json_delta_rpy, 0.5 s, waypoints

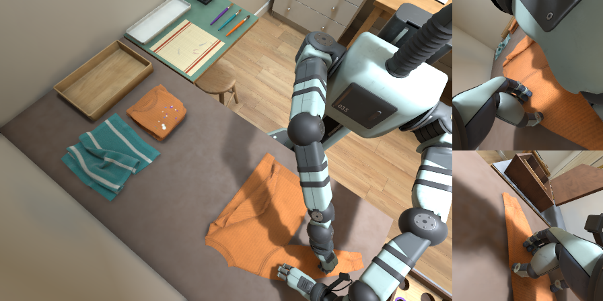R 518 205 794, 3 2 -100, 28 96 3, 36, tips 12 14 104, 18 64 105, 3 63 105, -11 64 103. L 626 151 794, 2 -4 -100, -8 100 -4, 36, tips 13 -15 104, 17 -64 105, 3 -64 105, -11 -64 102. Base. Camera 702 -131 1616, -33 -18 -93, -61 79 7

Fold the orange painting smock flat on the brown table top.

{"right": {"position": {"x": -0.2, "y": -1.8, "z": -3.1}, "rotation": {"roll": 0.0, "pitch": 0.1, "yaw": 0.0}, "grip": 0.16, "thumb": {"thumb_x": 2.0, "thumb_y": 20.4, "thumb_z": -4.0}, "index": {"index_x": 0.0, "index_y": -11.2, "index_z": -2.0}, "middle": {"middle_x": 0.0, "middle_y": -6.3, "middle_z": -2.1}, "ring": {"ring_x": 0.0, "ring_y": -6.2, "ring_z": 0.0}}, "left": {"position": {"x": 0.3, "y": -0.5, "z": -2.4}, "rotation": {"roll": 0.0, "pitch": 0.1, "yaw": 0.0}, "grip": 0.15, "thumb": {"thumb_x": 1.2, "thumb_y": -20.6, "thumb_z": -4.0}, "index": {"index_x": 0.0, "index_y": 11.3, "index_z": -2.0}, "middle": {"middle_x": 0.0, "middle_y": 6.1, "middle_z": -1.0}, "ring": {"ring_x": 0.0, "ring_y": 6.7, "ring_z": 0.0}}, "base": {"forward": 0.0, "left": -0.1, "turn_left": 0.0}}
